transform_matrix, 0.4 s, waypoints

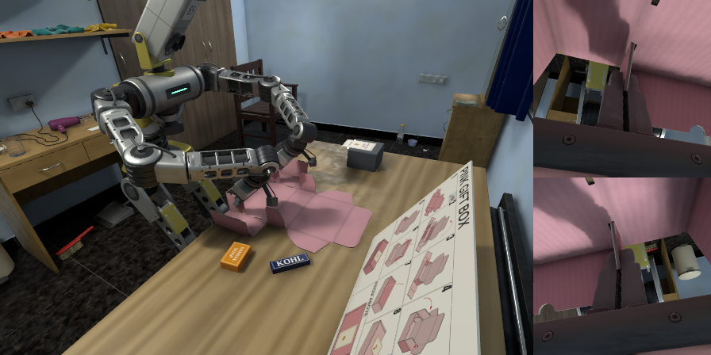R 411 -156 44, -57 8 -82, -12 -99 -1, 2. L 429 56 45, -59 3 -81, -5 -100 1, 2. Base. Camera 835 -734 528, -42 76 -49, 89 45 -6
right matrix: 0.812 -0.123 -0.570 0.411 -0.096 -0.992 0.079 -0.156 -0.575 -0.010 -0.818 0.044; gripper: 0.002
left matrix: 0.808 -0.054 -0.587 0.429 -0.047 -0.999 0.027 0.056 -0.587 0.006 -0.809 0.045; gripper: 0.002
base: 0.000 0.000 0.000

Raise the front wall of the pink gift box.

right matrix: 0.768 -0.115 -0.630 0.409 -0.087 -0.993 0.076 -0.160 -0.634 -0.003 -0.773 0.038; gripper: 0.000
left matrix: 0.773 -0.045 -0.633 0.427 -0.035 -0.999 0.028 0.051 -0.634 0.000 -0.774 0.037; gripper: 0.000
